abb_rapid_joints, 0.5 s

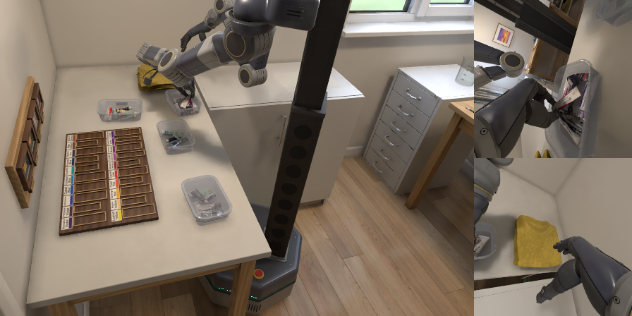R joints 13 10 24 119 18 -98 -30, 402 -340 152, 0 0 -100, 100 0 0, 96, tips 15 -12 123, 21 106 124, 4 106 125, -13 107 122, -28 104 102. L joints -25 59 -54 22 90 -98 -152, 369 -154 39, -17 -39 -90, 99 -9 -14, 0, tips 15 -38 123, 16 -61 125, 7 -45 63, -10 -43 56, -22 -42 51. Torso joints 666. Base. Camera -73 1126 804, 13 -77 -63, -97 -23 9
T_ROB_R: MoveAbsJ [13.1,10.4,23.9,119.2,17.7,-97.9,-30.4], vmax, fine, tool0;
T_ROB_R: g_MoveTo 96.0;
T_ROB_R: Set_thumb [15.0,-12.0,123.1];
T_ROB_R: Set_index [21.1,105.6,124.2];
T_ROB_R: Set_middle [4.0,106.3,125.3];
T_ROB_R: Set_ring [-12.5,106.7,121.6];
T_ROB_R: Set_little [-28.1,104.4,102.2];
T_ROB_L: MoveAbsJ [-25.3,58.7,-53.8,22.2,90.4,-98.3,-151.6], vmax, fine, tool0;
T_ROB_L: g_MoveTo 0.0;
T_ROB_L: Set_thumb [15.3,-37.9,123.3];
T_ROB_L: Set_index [15.9,-60.8,124.6];
T_ROB_L: Set_middle [6.6,-44.8,62.9];
T_ROB_L: Set_ring [-10.4,-42.7,56.2];
T_ROB_L: Set_little [-22.0,-41.6,51.2];
Set_torso [665.8];
Set_base [0.0,0.0,0.0];

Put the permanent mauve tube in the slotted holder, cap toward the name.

T_ROB_R: MoveAbsJ [13.0,10.6,23.8,119.4,17.6,-98.2,-30.3], vmax, fine, tool0;
T_ROB_L: MoveAbsJ [-9.8,54.8,-56.2,48.2,91.4,-98.8,-132.8], vmax, fine, tool0;
T_ROB_L: g_MoveTo 0.4;
T_ROB_L: Set_thumb [16.4,-42.8,122.0];
T_ROB_L: Set_index [16.6,-54.9,122.9];
T_ROB_L: Set_middle [6.6,-45.2,63.6];
T_ROB_L: Set_ring [-10.7,-43.0,55.9];
T_ROB_L: Set_little [-21.5,-41.5,51.8];
Set_torso [664.8];
Set_base [-0.2,0.1,0.0];
